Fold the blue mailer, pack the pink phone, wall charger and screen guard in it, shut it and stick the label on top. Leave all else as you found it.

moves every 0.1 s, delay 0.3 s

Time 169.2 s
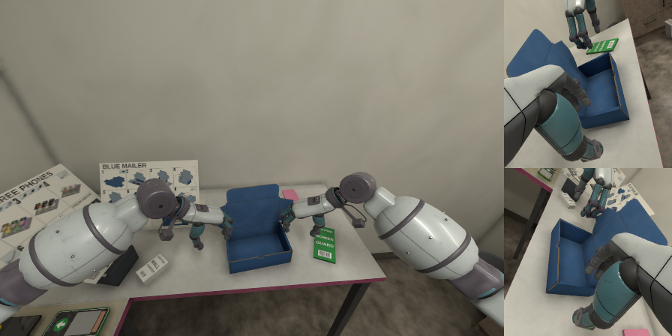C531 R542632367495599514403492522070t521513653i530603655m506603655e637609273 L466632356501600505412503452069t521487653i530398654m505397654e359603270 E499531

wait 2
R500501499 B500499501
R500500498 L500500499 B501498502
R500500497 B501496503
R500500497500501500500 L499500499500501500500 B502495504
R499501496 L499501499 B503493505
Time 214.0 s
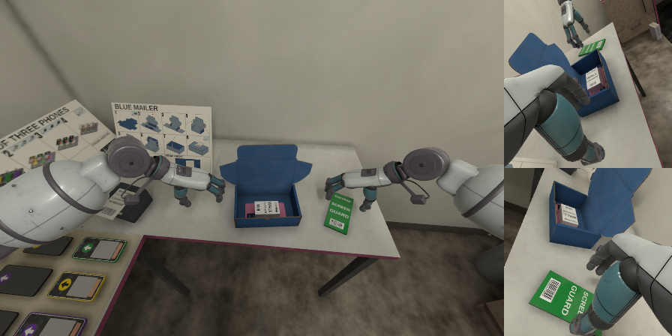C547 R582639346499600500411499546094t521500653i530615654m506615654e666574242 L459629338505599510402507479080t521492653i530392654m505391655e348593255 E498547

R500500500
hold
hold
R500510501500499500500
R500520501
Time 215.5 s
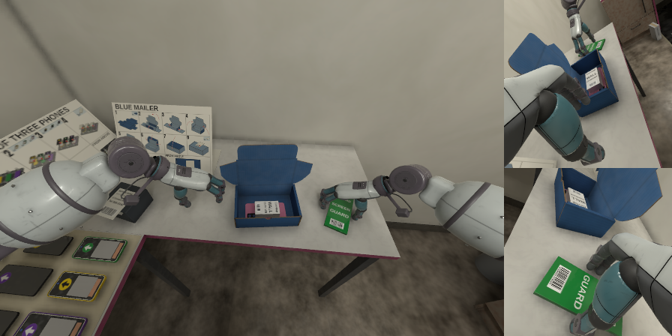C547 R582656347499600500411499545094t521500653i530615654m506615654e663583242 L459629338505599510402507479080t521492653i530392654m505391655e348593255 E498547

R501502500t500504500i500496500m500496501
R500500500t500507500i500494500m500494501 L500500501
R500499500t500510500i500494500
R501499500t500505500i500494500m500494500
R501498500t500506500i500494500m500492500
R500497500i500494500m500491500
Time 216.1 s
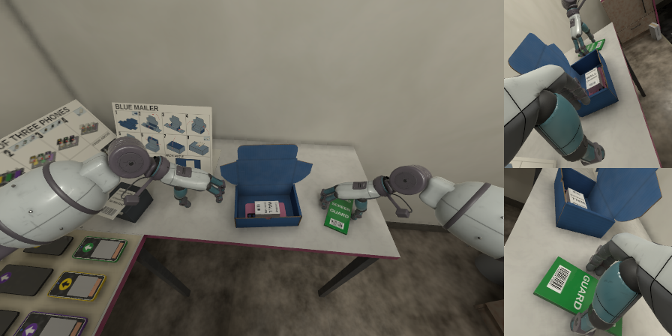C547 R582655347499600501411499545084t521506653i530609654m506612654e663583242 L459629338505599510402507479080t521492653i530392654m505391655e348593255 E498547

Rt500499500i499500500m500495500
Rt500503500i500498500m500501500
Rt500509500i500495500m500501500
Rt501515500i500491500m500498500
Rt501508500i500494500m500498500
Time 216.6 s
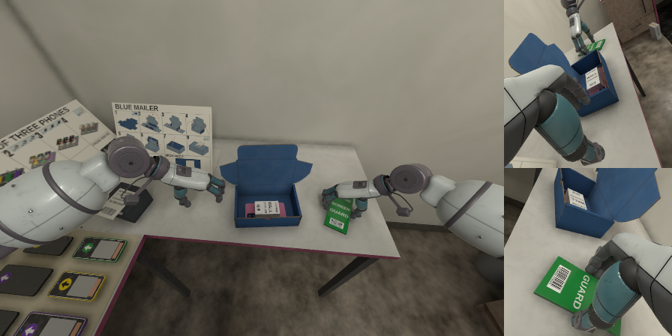C547 R582655347499600500411499545076t521508653i530605654m506604655e663582242 L459629338505599510402507479080t521492653i530392654m505391655e348593255 E498547

R500500500t500503500i500497500m500499500
hold
Rt500505500i500495500m500496500
hold
hold
hold
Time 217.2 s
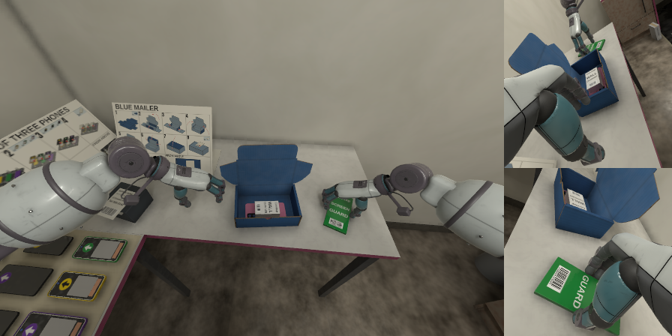C547 R582654347499600500411499545070t521513653i530602655m506603655e663582242 L459629338505599510402507479080t521492653i530392654m505391655e348593255 E498547

hold
hold
Rt500506500i500496500
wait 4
Rt500506500i500496500m500497500
hold
hold
hold
Rt501506499i500495499m500496499
Rt501507499i500494499
Rt501508499i500494499m500495499
Rt500508500i500495500m500495500
hold
Rt500510499i500494500
hold
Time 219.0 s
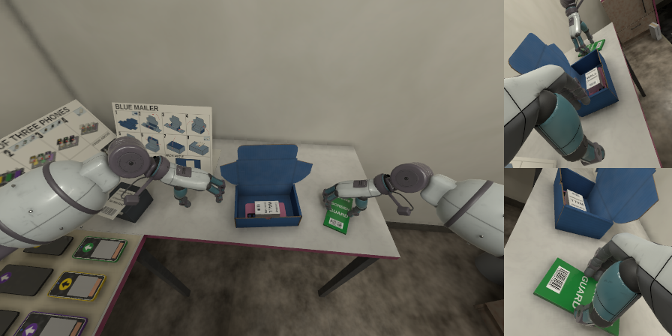C547 R582654347499600501411499545057t521520653i530595654m506599654e664582243 L459629338505599510402507479080t521492653i530392654m505391655e348593256 E498547

R501500499t501511498i500493499m500495499
R501495499t501512498i500492499m500494499
R500483500
R500469501
R499459501
R496457500500501500500
R486466499500506500500
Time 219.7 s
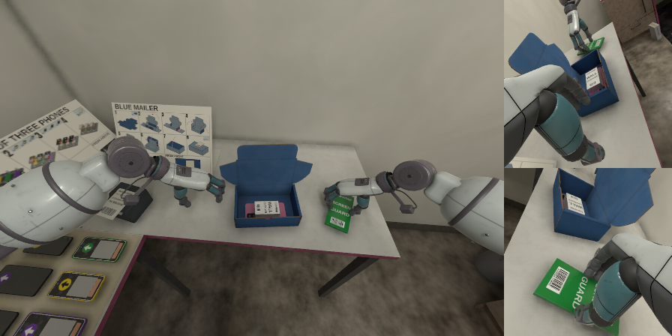C547 R582649346499600500411499545056t521520653i530594655m506598655e664580242 L459629338505599510402507479080t521492653i530392654m505391655e348593255 E498547

R475479498500511500500
R464490498500515500500
R459495498500518500500
R456498497500519500500
R455498497501519500500
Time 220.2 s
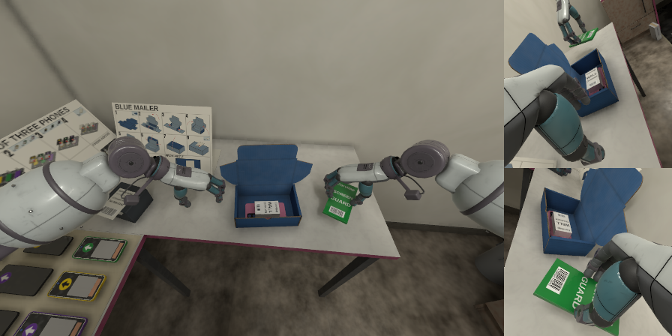C547 R575633346500600501416499554056t521520653i530594655m506598655e666574243 L459629338505599510402507479080t521492653i530392654m505391655e348593255 E498547

R455498497501519500500
R455498497501519500500
R455498498501519500500
R455498498500519500500
R455498497500519500500
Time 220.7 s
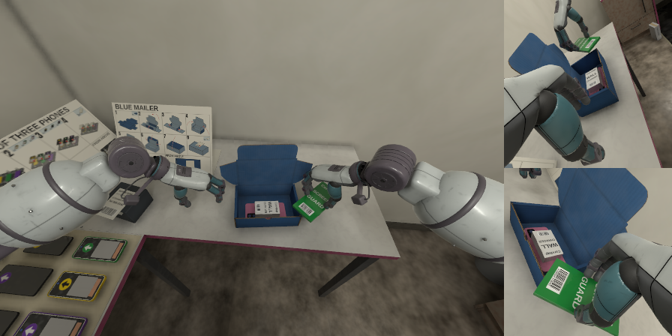C547 R553631344500600500439499579056t521520653i530594655m506598655e658590251 L459629338505599510402507479080t521492653i530392654m505391655e348593255 E498547

R455498497500519500500e451542531
R455499497500519499500e447539532
R455498497500518499500e442537533
R455499496500518499500e438535531
R457500496500517499500e440529528
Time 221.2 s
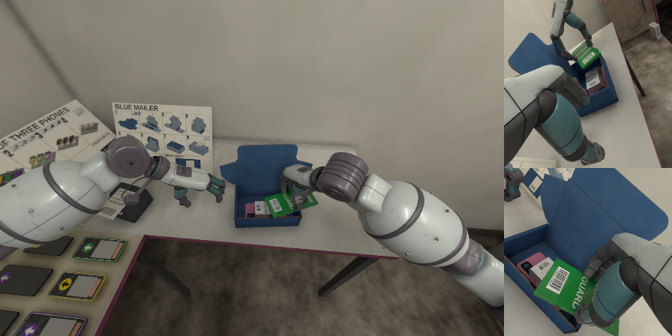C547 R530631343499600501469499595056t521520653i530594655m506598655e637614264 L459629338505599510402507479080t521492653i530392654m505391655e348593255 E498547

R472499498500511499500
R489500499500504499500
hold
hold
hold
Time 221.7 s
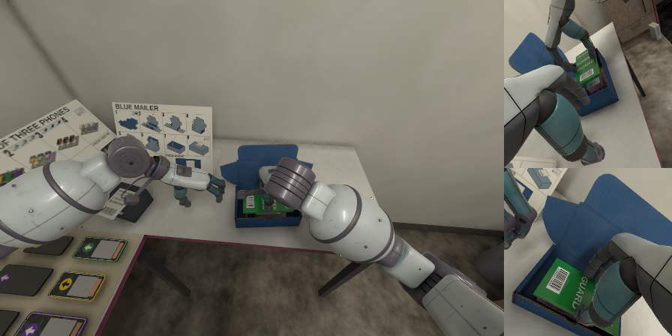C547 R512630341500600501495499600056t521520653i530594655m506598655e610629278 L459629338505599510402507479080t521492653i530392654m505391655e349593255 E498547

hold
R499501500
R500502500
hold
hold
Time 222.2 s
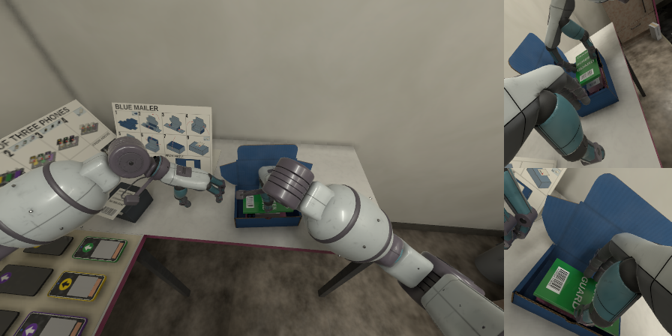C547 R512630342500600501495499600056t521520653i530594655m506598655e609629278 L459629338505599510402507479080t521492653i530392654m505391655e348593255 E498547

hold
hold
R500509505
R500518510
R500523510
R499522508
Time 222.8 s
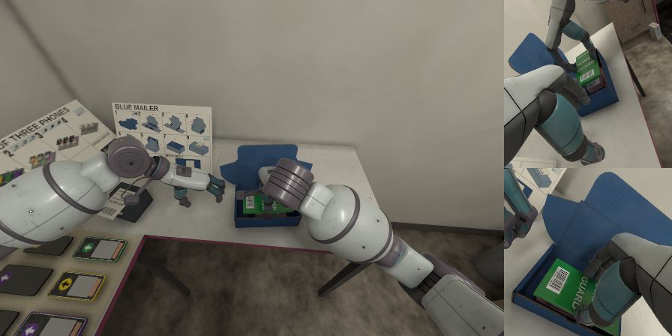C547 R511631342500600501495499600056t521520653i530594655m506598655e609629277 L459629338505599510402507479080t521492653i530392654m505391655e348593255 E498547

R499521504
R500519501
R500515500
R500511500
R500505500
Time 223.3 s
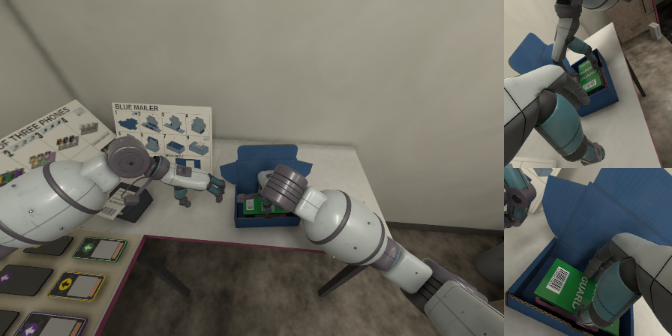C547 R511642346500600501495499600056t521520653i530594655m506598655e610631273 L459629338505599510402507479080t521492653i530392654m505391655e348593255 E498547

Re503498500
hold
hold
hold
R500500500t501508499i500496499m500497499
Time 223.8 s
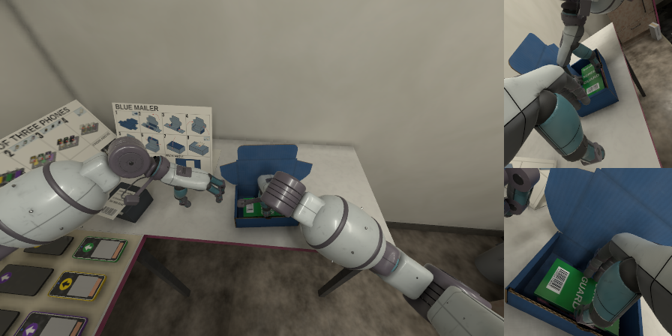C547 R511645346500600501495499600056t521520653i530594655m506598655e610631272 L459629338505599510402507479080t521492653i530392654m505391655e348593256 E498547

Rt500501500i500502500m499500500
R500499500t500496500i500506500m499503500
R501491500t500495500i500507500
R501482499t500494500m500503500
R500472493t500498500i500502500
R500469486
R500478488
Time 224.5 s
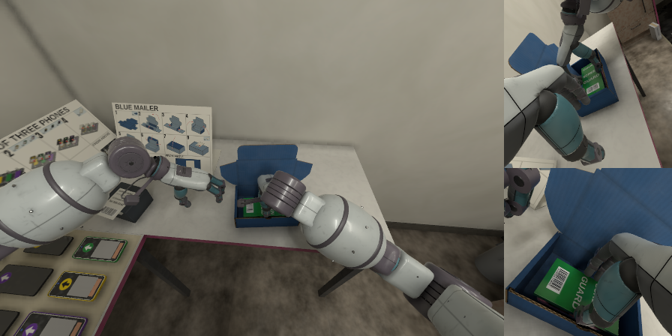C547 R511644346500600501495499600062t521517653i530599654m505600654e610631273 L459629338505599510402507479080t521492653i530392654m505391655e348593255 E498547

R500491495
Rm500499500
hold
hold
hold
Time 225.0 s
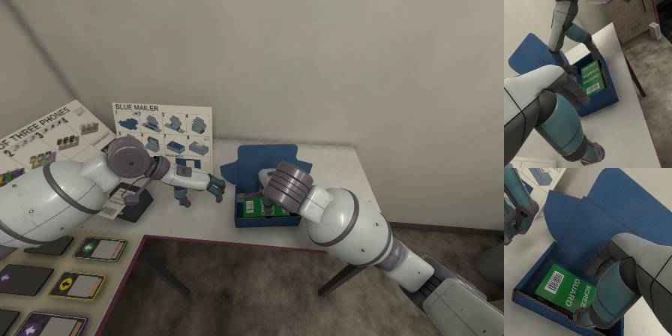C547 R512633342500600501495499600066t521515653i530601654m506601654e609630276 L459629338505599510402507479080t521492653i530392654m505391655e348593256 E498547

R500500501
R499500502 L499500502 B498499500
R497500504e499498505 L497500504 B497497500
R496500504 L496500505 B495496500
R496499506 L495500506 B493495500
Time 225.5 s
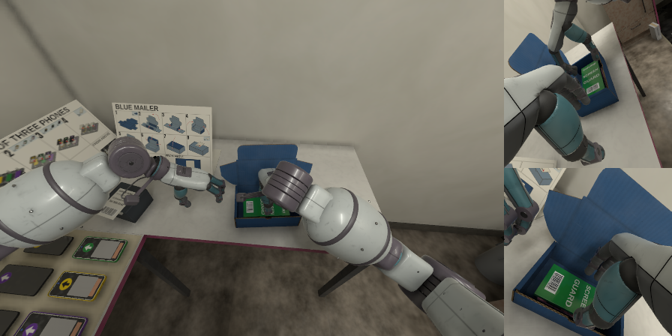C547 R511633342500600501495499600065t521515653i530601654m506601654e609630276 L459629338505599510402507479080t521492653i530392654m505391655e348593255 E498547

R494500507 L494500507 B492494500
R492499509 L492500508 B491493500
R491500510 L492500510 B490492500
R491501511 L491500512 B488491500
R490500512 L491500512 B487491500
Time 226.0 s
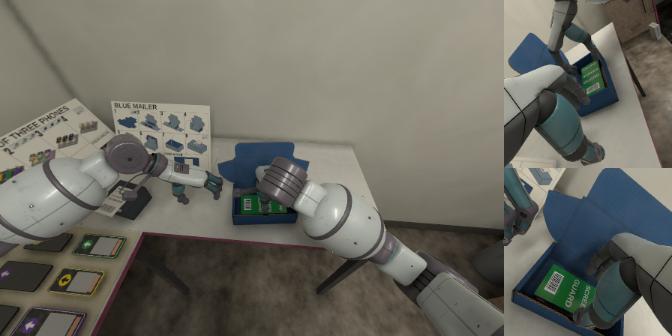C547 R508633346500600501495499600065t521515653i530601654m506601654e606630280 L456629342505599510402507479080t521492653i530392654m505391655e348593256 E498547

R490499512 L490500512 B487490500
R489499512 L489500512 B487490500
R489501513 L488500513 B487490500
R489501514 L489500514 B487490500
R489500513 L490500513 B487490500
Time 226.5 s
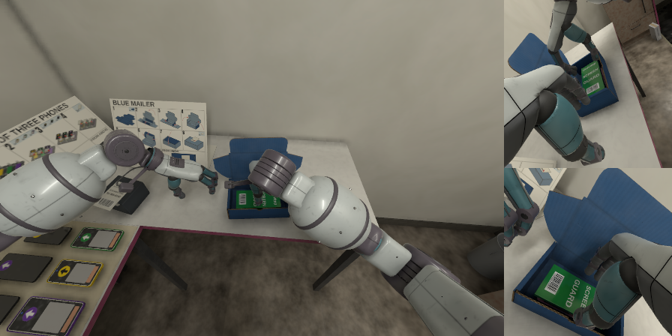C547 R504632351500600501495499600065t521515653i530601654m506601654e600630284 L451629347505599510402507479080t521492653i530392654m505391655e348592258 E498547

R491499512 L490500512 B487490501
R491500511 L491500511 B488491501
R491500510e493497508 L491500510 B489492500
R492500509 L492500509 B490493499
R494500508 L493501509 B492494500
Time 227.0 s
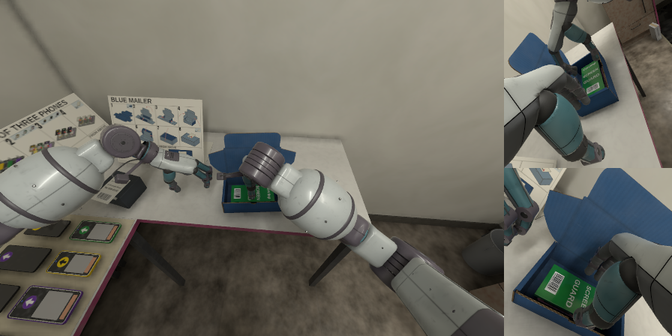C547 R498633357500600501495499600065t521515653i530601654m506601654e594629288 L446629354505599510402507479080t521492653i530392654m505391655e348592259 E498547

R495501506 L495500507 B493495500
R496501505 L496500505 B495496500
R497500504 L497500504 B496497500
R498500502
hold
